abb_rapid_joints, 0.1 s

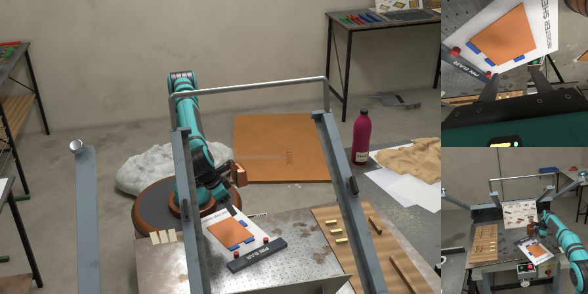R joints 33 15 84 25 85 -102, 731 -317 105, 18 38 -91, -91 41 -1, 63. Base. Camera 1736 -1172 1090, -67 55 -49, 66 75 -6
MoveAbsJ [32.5,14.7,84.3,24.9,84.7,-101.6], vmax, fine, tool0;
g_MoveTo 63.5;
Set_base [0.0,0.0,0.0];

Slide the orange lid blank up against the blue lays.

MoveAbsJ [32.4,8.6,88.7,24.9,77.6,-82.1], vmax, fine, tool0;
g_MoveTo 71.5;
Set_base [0.0,-0.1,0.0];
